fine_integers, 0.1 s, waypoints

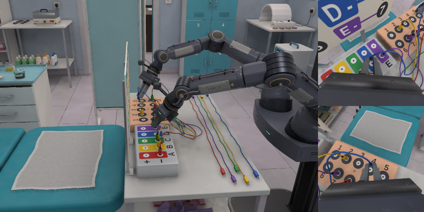R 746 -225 100, 50 28 -82, 48 -88 0, 11. L 691 105 115, 43 -38 -82, -66 -75 0, 11. Base. Camera 765 1123 672, -8 -90 -43, -100 8 1
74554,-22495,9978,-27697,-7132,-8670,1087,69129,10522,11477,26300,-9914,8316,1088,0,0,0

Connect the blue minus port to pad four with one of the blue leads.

73346,-22530,8895,-27696,-7129,-8659,0,67916,10493,10308,26350,-10032,8157,0,34,-14,-4
